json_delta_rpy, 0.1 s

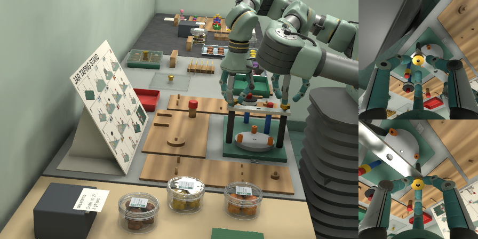R 465 -48 936, 0 1 -100, 99 15 0, 23, tips 0 -20 146, 17 10 147, -17 10 146. L 308 -34 958, 0 0 -100, 37 93 0, 38, tips 0 27 147, 23 -14 146, -24 -13 146. Base. Camera 651 1430 1462, -2 -93 -38, -100 0 6

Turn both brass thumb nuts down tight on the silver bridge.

{"right": {"grip": 0.06}, "left": {"position": {"x": 0.1, "y": -0.2, "z": -2.6}}}
